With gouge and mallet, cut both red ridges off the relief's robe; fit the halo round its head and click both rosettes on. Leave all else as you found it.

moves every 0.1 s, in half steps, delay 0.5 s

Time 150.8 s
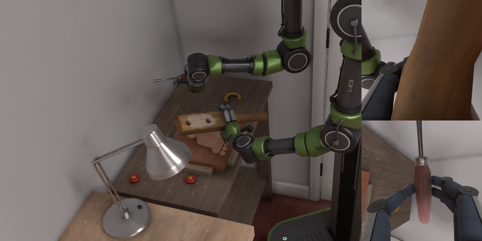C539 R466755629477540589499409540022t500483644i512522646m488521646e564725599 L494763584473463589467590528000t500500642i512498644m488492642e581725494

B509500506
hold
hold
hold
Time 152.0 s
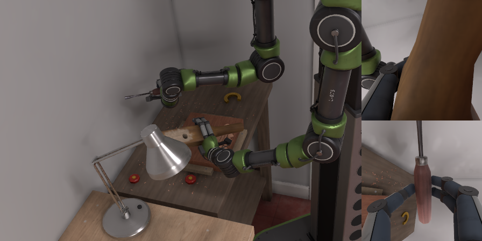C539 R445754613471540587496409540022t500483644i512522646m488521646e544725592 L476763571467462587465590526000t500500642i512498644m488492642e569725488

R519530543504498481500
R527544563503496471500
R539560584503496461500
R547568597502494452500
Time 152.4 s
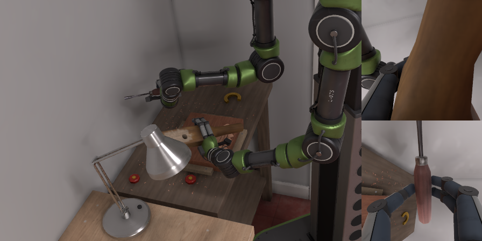C539 R445755614471540587496409540022t500483644i512522646m488521646e545725592 L476763571467462587464590525000t500500642i512498644m488492642e569725488

R554574604498492450500
R557576606494492447500
R560578606488490448500
R563578605484488447500
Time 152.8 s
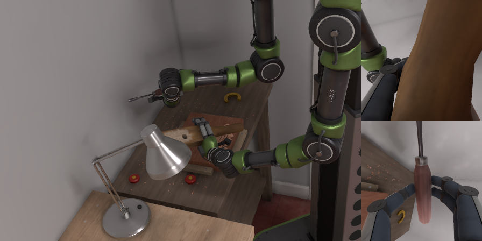C539 R447759620474541587486409539022t500483644i512522646m488521646e545725592 L476763571467462587465590525000t500500642i512498644m488492642e569725488

R565578606476484447500
R565574606471482448500
R566572608462480449500
R568570609456478452500
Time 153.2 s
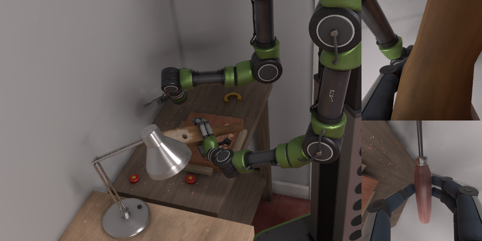C539 R455771637482547586460416538022t500483644i512522646m488521646e544725591 L476763571467462587464590525000t500500642i512498644m488492642e569725488

R568566612447476458500
R571562611439474462500
R577558613430472468500
R585554609424470476500
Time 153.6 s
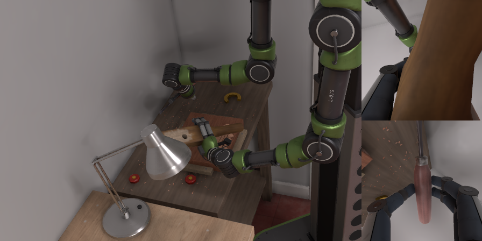C539 R465786656492564577433440543022t500483644i512522646m488521646e538725592 L476763571467462587465590525000t500500642i512498644m488492642e569725488

R593550597421470484500
R593546583425472492500
R583542559437478495500
R567538537454484499500
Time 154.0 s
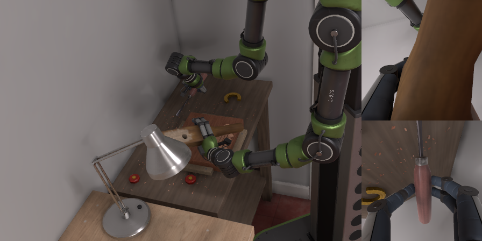C539 R476797673500584553416471546022t500483644i512522646m488521646e528723601 L476763571467463587465590525000t500500642i512498644m488492642e569725488

R543534518470490501500
R524530507
R512524501
R506516499
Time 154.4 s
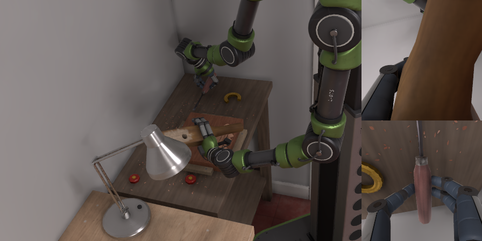C539 R488805686502598520409493541022t500483644i512522646m488521646e521719615 L476763572467463587465590525000t500500642i512498644m488492642e570725488

R503508500
hold
hold
hold
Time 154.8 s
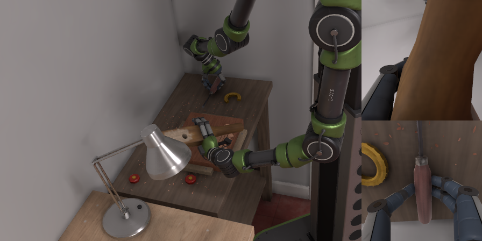C539 R494811689501600503407500536022t500483644i512522646m488521646e518714628 L476763571467462587464590525000t500500642i512498644m488492642e570725488

hold
hold
hold
R502496497
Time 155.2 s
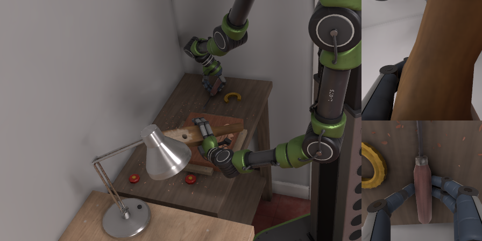C539 R494813689501600503407500536022t500483644i512522646m488521646e517713630 L476763572467462587464590525000t500500642i512498644m488492642e570725488

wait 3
Rt500518493i500484495m500484494
Rt500506498i500494499m500494499 L501496498
Rt500499500i500501500m500501500
Rt500498500i500502500m500502500 L502496497
R501486498t500497500i500503500m500503500
R500474497503500500500t500497500i500504500m500504500
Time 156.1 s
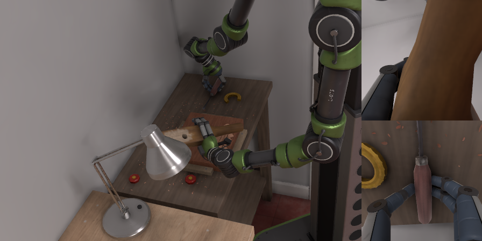C539 R494813689501600503407500536022t500483644i512522646m488521646e517713630 L476763571467462587464590525000t500500642i512498644m488492642e569725488

R493454493507500500500t500486501i500512500m500511500
R482442485516504501500t500478501i500519500m500519500
R461442465529508503500t500472501i500525500m500525500
R444450441544512507500t500471501i500528500m500527500
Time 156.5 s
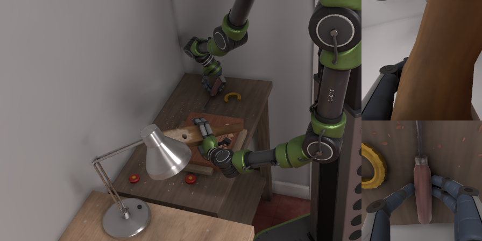C539 R494813689501600503407500536026t500480644i512524647m488523647e517713630 L476763571467462587464590525000t500500642i512498644m488492642e570725488

R432462413556516510500t500480500i500519499
R429468392562520516500i500510499m500511499
R434466378562522524500t500496499
R442456374556522527500
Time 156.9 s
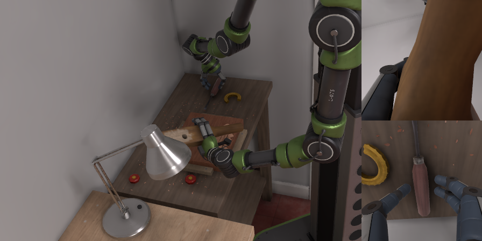C539 R493807688501600506407499536048t500468645i512534647m488533647e519716625 L476763571467462587464590525000t500500642i512498644m488492642e570725488

R449444374550522533500
R453430379544520535500 L502498501
R456420386537520538500
R457410391531518539500
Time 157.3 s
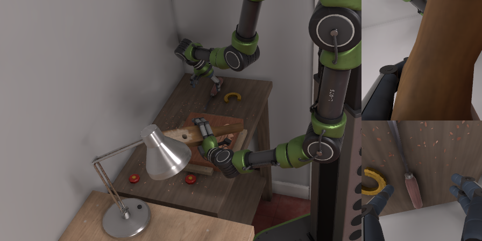C539 R482800675498593536411482542102t500440646i512560647m488559647e529723602 L476763571467462586464590526000t500500642i512498644m488492642e570725488

R456406396525516542500
R458402400520514541500
R460400401515512542500
R462398400510512541500
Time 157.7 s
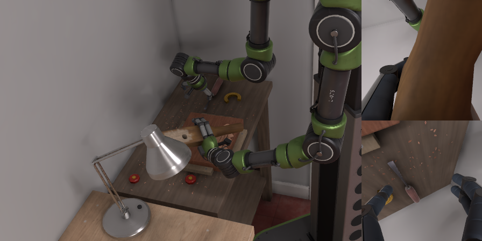C539 R473791657489579561421456543103t500439645i512560646m488560647e542725590 L476763571467462586464590526000t500500642i512498644m488492642e569725488

R465398397506510543500
R469400395502510543500
R473402393496508544500
R479406390492506543500
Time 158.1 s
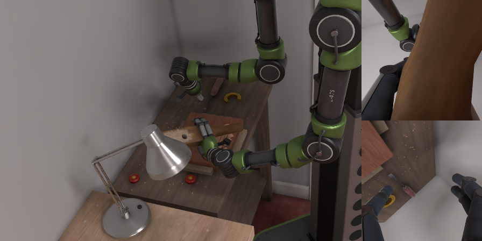C539 R466776641479566572437435542104t500439645i512560646m488560647e551724589 L476763571467462586464590526000t500500642i512498644m488492642e569725488

R486410385487504540500
R491416381482502539500
R499422377478500536500
R505428374474498533500
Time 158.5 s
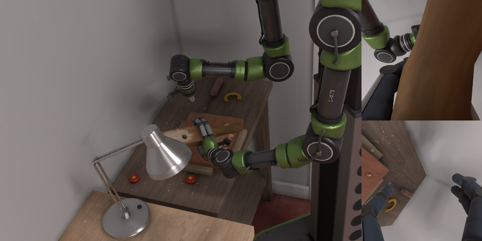C539 R460763627471558576453422542104t500439645i512560646m488560647e555724591 L476763571467462587464590526000t500500642i512498644m488492642e569725488

R514438368469496530500
R523448367467494526500
R532460364465490519500
R541472365464488514500
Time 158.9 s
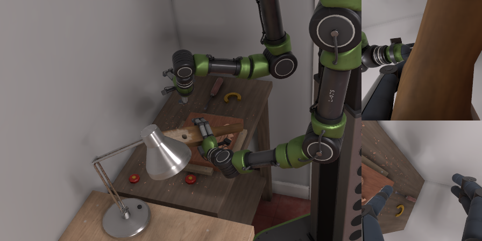C539 R457748609461555574473417548104t500439645i512560646m488560647e556723594 L476763571467462587464590526000t500500642i512498644m488492642e569725488

R550488366463484508500
R558502369463482504500
R567516376465478497500
R576528382467478491500
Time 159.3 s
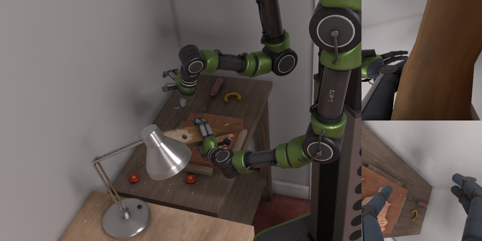C539 R458738589450558565486421560104t500439645i512560646m488560647e556723598 L476763571467462587464590526000t500500642i512498644m488492642e569725488

R578536396470478487500
R575540414474480484500
R562536436480484486500
R547528457488488489500
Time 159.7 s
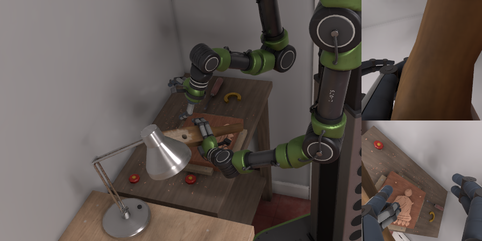C539 R465735568443566549485433573104t500439645i512560646m488560647e556723602 L476763571467462587464590526000t500500642i512498644m488492642e569725488

R530518475493492493500
hold
hold
hold
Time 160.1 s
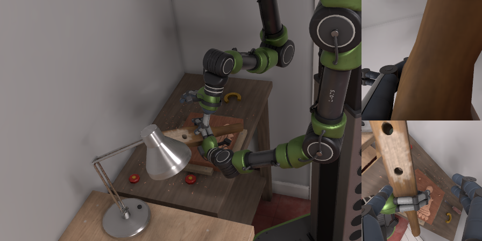C539 R477741549442576529472448581104t500439645i512560646m488560647e556722609 L476763571467462587464590525000t500500642i512498644m488492642e569725488

hold
hold
hold
hold
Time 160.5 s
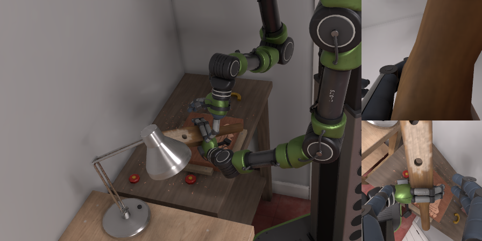C539 R482744545444580523467453582104t500439645i512560646m488560647e556721611 L476763571467462587464590525000t500500642i512498644m488492642e569725488

R503500502
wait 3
R497506500502500501500t500505500i500495500m500496500
R490516503m500495500
R477534508502502504500t500506500i500494500m500495500
R465548512504502505500t500506500i500494500m500495500
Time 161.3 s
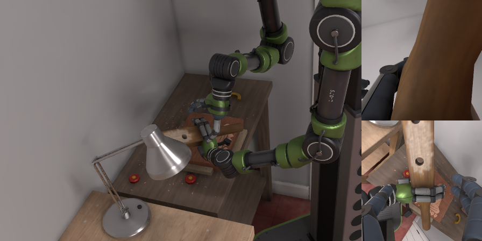C539 R482744545444580523466453582104t500439645i512560646m488560647e556721611 L476763571467462587465590525000t500500642i512498644m488492642e569725488

R457560516504502505500t500506500i500494500m500495500
R455562519504502505500t500506500i500494500m500495500
R460556518t500506500i500494500m500495500
R468546514t500506500i500494500m500495500
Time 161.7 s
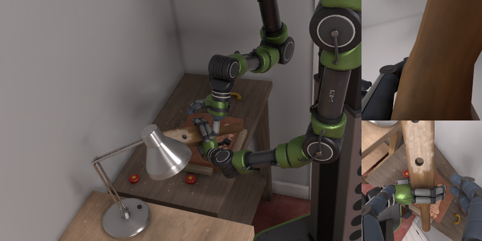C539 R480747546444579524467452581095t500444645i512555646m488556647e557721611 L476763571467462587464590525000t500500642i512498644m488492642e569725488

R478532511t500505500i500494500m500495500
R485520507t500505500i500494500m500495500
Rt500505500i500495500m500495500
R499504502t500505500i500495500m500495500
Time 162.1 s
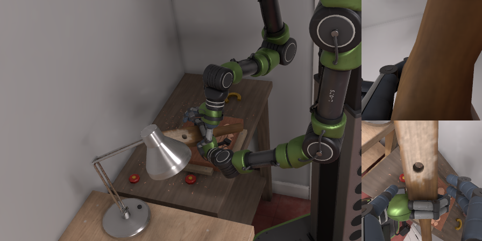C539 R473756548443578526469450581081t500451645i512548646m488550646e558721609 L476763571467462587465590525000t500500642i512498644m488492642e569725488

Rt500505500i500495500m500495500
Rt500505500i500495500m500495500
Rt500500501i500495500m500495500
Rt500499500i500500501m500495500
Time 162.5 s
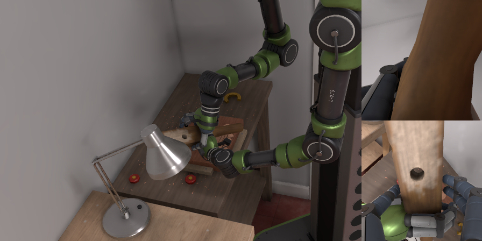C539 R470760550442577526469450581069t500457645i512542646m488545646e559722608 L476763571467462587464590525000t500500642i512498644m488492642e569725488

Rm500495500
Rm500495500
Rt500511498i500492498m500493499
Rt500522496i500483497m500486498
